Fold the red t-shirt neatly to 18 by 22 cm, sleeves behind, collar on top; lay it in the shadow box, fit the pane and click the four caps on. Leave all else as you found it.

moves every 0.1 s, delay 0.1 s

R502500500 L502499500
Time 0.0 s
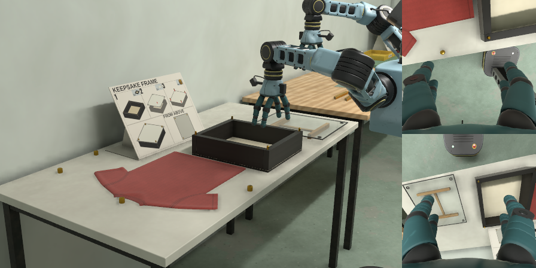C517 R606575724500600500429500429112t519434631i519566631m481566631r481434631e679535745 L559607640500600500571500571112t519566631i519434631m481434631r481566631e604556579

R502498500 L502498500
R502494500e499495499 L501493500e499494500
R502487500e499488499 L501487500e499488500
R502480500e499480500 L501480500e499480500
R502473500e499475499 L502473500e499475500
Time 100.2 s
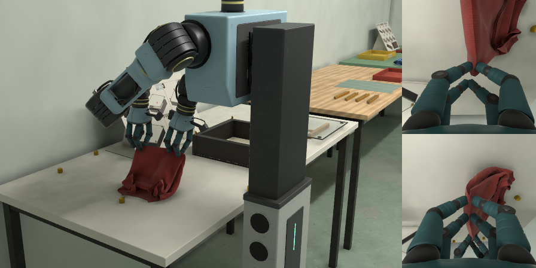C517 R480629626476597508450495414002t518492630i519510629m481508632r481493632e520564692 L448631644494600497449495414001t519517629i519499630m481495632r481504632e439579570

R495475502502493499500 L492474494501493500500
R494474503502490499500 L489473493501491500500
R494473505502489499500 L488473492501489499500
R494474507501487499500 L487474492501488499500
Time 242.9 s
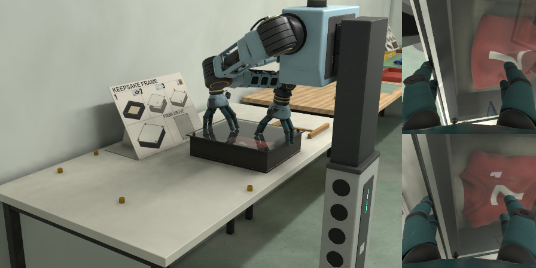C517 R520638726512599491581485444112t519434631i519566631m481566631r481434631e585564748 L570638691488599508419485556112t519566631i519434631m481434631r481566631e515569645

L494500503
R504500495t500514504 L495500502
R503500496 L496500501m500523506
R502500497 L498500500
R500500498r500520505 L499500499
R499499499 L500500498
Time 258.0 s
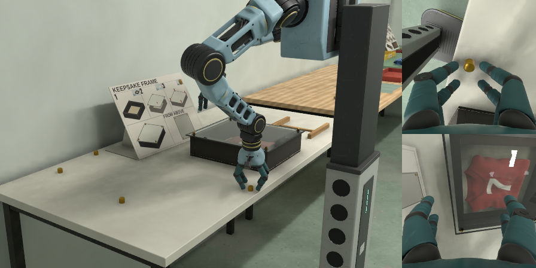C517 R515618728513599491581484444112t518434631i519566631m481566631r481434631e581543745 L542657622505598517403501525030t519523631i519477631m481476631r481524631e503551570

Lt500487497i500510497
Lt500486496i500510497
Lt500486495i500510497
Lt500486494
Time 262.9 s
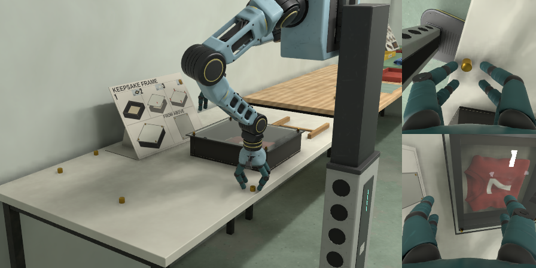C517 R515618728513599491581484444112t518434631i519566631m481566631r481434631e581543745 L543656621504599517403500525035t519525631i519474631m481474631r481526631e503551570

hold
hold
Lt500492500i500508500
Lt500488500i500510500
Lt500490500i500510500
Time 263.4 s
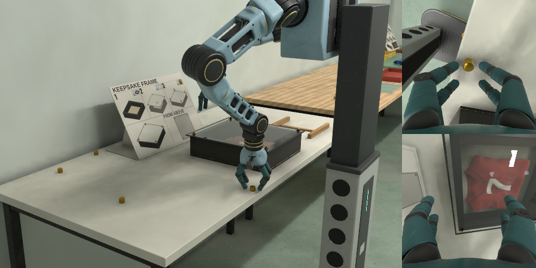C517 R515618728513599491581484444112t518434631i519566631m481566631r481434631e581543745 L544656621504599517403500525028t519521631i519478631m481474631r481526631e503551570

hold
Li500504500
Lt500498500i500506500
Lt500497499i500508499
Lt499496499i500510498
Lt499495498i500511497
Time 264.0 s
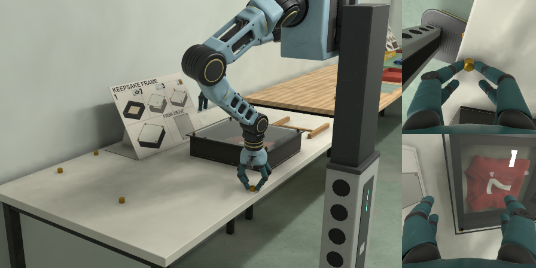C517 R515618728513599491581484444112t518434631i519566631m481566631r481434631e581543745 L544656621504599517403500525014t519515632i519485632m481474631r481526631e503551570

Lt499494498i500511496
Lt500492497i500511495
hold
hold
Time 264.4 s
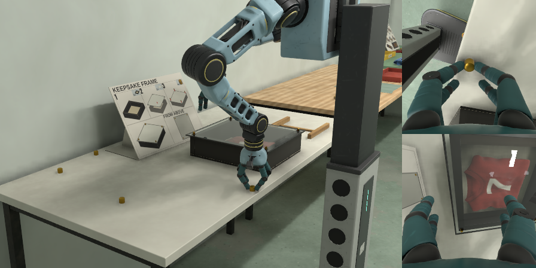C517 R515618728513599491581484444112t518434631i519566631m481566631r481434631e581543745 L544656621504599517403500525013t518515631i519486632m481474631r481526631e503551570

L501499499
L501498499
L501497500
L501496500
L501495501
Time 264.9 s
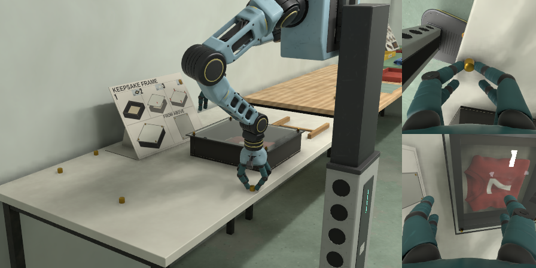C517 R515618728513599491581484444112t518434631i519566631m481566631r481434631e581543745 L544656621504599517403500525013t518515631i519485632m481474631r481526631e503551569

L500494501
L498493502
L497493502
hold
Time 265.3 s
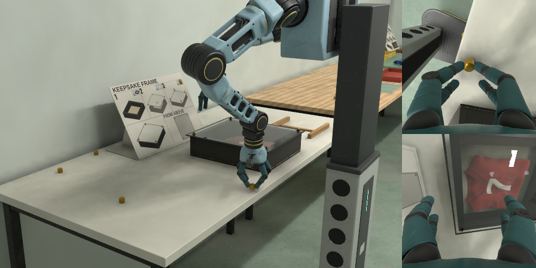C517 R515618728513599491581484444112t518434631i519566631m481566631r481434631e581543745 L543654621504599517403500525013t518515631i519485632m481474631r481526631e503550569

L499497501
hold
hold
hold
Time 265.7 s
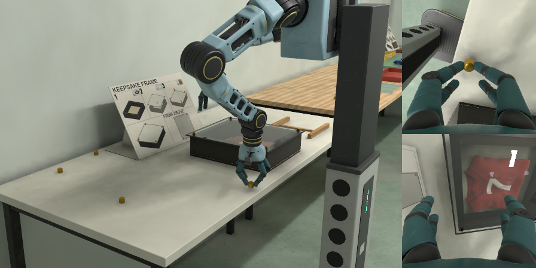C517 R515618728513599491581484444112t518434631i519566631m481566631r481434631e581543745 L542653622504599517403500525013t518515631i519485632m481474631r481526631e503549569

L500489503
L499479506
L498471509
L498469510
L500469513
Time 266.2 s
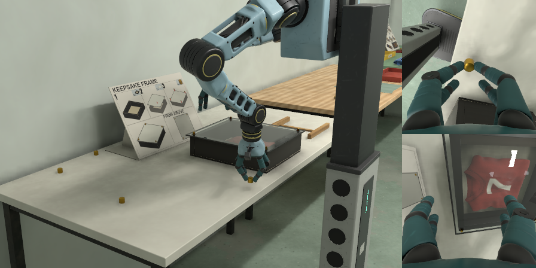C517 R515618728513599491581484444112t518434631i519566631m481566631r481434631e581543745 L542647624504599517403500525013t518515631i519485632m481474631r481526631e502546567

L502470515
L504471517e492493506
L505471519
L507474522
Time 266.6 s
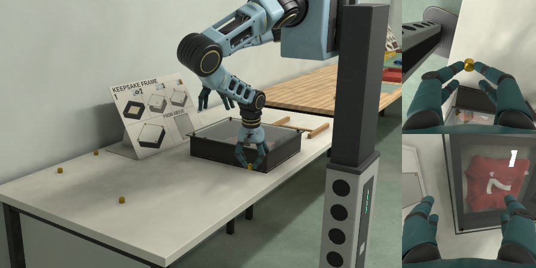C517 R515618728513599491581484444112t518434631i519566631m481566631r481434631e581543745 L542637628504599517403500525013t518515631i519485632m481474631r481526631e500543568

L509477524
L511481526
L512483527
L513485528
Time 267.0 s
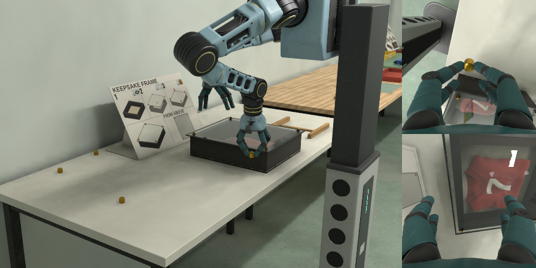C517 R515618728513599491581484444112t518434631i519566631m481566631r481434631e581543745 L544630636504599517403500525013t518515631i519485632m481474631r481526631e498545574

L515487529
L516490529
L517494529
L518496529
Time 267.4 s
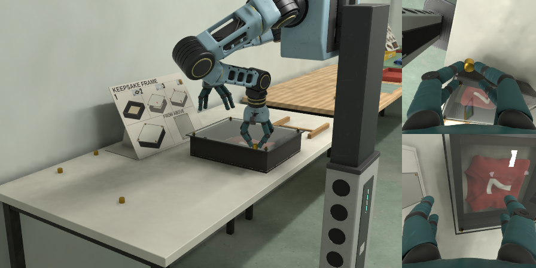C517 R515618728513599491581484444112t518434631i519566631m481566631r481434631e581543745 L548627645504599516403500525013t518515631i519485632m481474631r481526631e497550584

L518498530501500500500
L519498530
L519499530
L519500529
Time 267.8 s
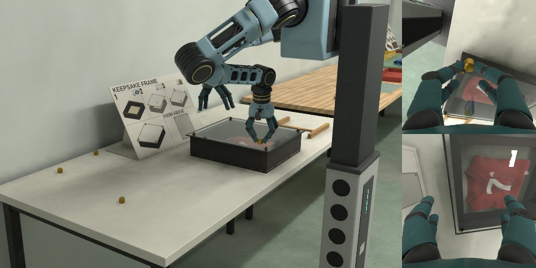C517 R515618728513599491581484444112t518434631i519566631m481566631r481434631e581543745 L553626653504599517403500525013t518515631i519485632m481474631r481526631e497554593

L519502527
L514502519
hold
L504500503
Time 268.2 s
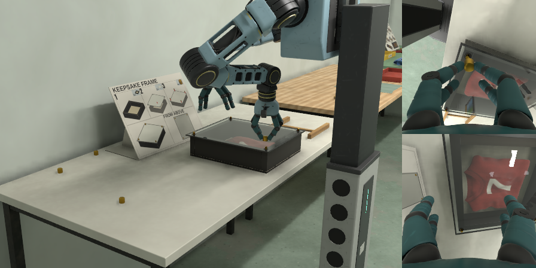C517 R516618728513599491581484444112t518434631i519566631m481566631r481434631e581543745 L559627662504598517403500525013t518515631i519485632m481474631r481526631e501559603

hold
hold
hold
hold
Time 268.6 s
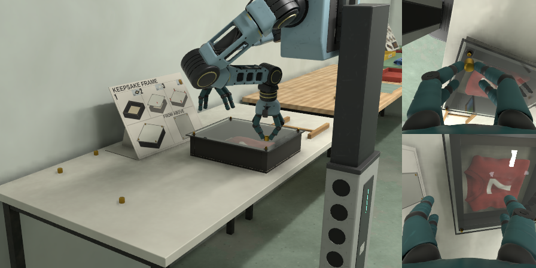C517 R516618728513599491581484444112t518434631i519566631m481566631r481434631e581543745 L559627663504598517403500525013t518515631i519485632m481474631r481526631e501559604

hold
L501500499
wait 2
L500503497
L499507495499500500500
L499509496
L500509497
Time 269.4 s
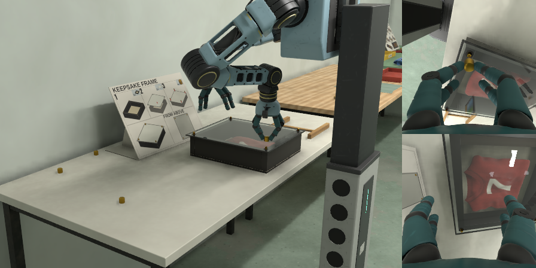C517 R516618728513599491581484444112t518434631i519566631m481566631r481434631e581543745 L559628662504598517403500525013t518515631i519485632m481474631r481526631e501559603

L501508499
L501507499
hold
hold
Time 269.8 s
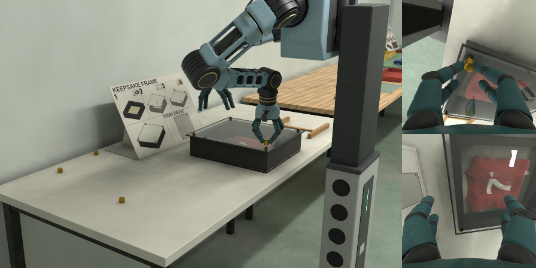C517 R516618728513599491581484444112t518434631i519566631m481566631r481434631e581543745 L559630662504599516403500525013t518515631i519485632m481474631r481526631e501560603

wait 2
L501500500
L501500501501499500500
L501501501
hold
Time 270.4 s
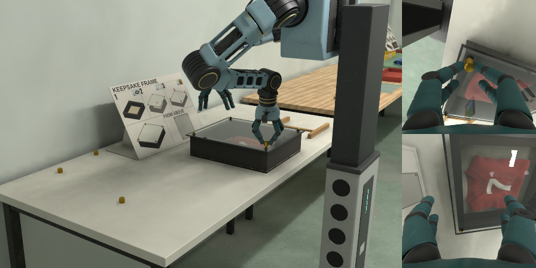C517 R516618728513599491581484444112t518434631i519566631m481566631r481434631e581543745 L559631662504598517403500525013t518515631i519485632m481474631r481526631e502560603

L501502500
L501502499
L501502499
L500502499
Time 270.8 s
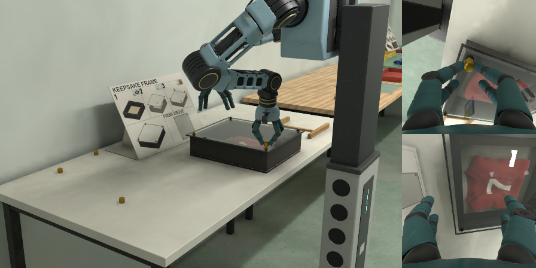C517 R516618728513599491581484444112t518434631i519566631m481566631r481434631e581543745 L559632662504598517403500525013t518515631i519485632m481474631r481526631e502561602

L500502499
L500502500
L501502500
L501502500
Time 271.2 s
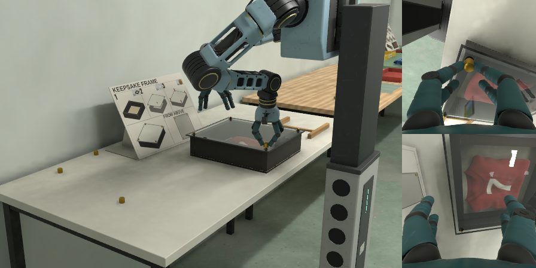C517 R516618728513599491581484444112t518434631i519566631m481566631r481434631e581543745 L559632662504598517403500524013t518515631i519485632m481474631r481526631e502561602

L501502499
L501502499
L501502499
L501502499
